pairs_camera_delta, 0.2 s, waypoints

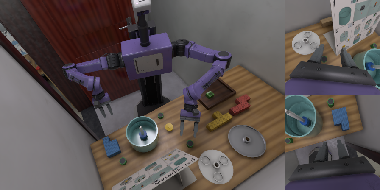R -208 113 963, 27 83 49, -92 37 -12, 32. L 234 198 820, -6 99 11, -97 -8 21, 56. Base. Camera 983, -14 -60 -79

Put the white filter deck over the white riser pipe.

R: position x=+0 y=+0 z=+0 | L: position x=+56 y=+30 z=-9 rotation rx=+0.1 ry=-3.7 rz=-5.4
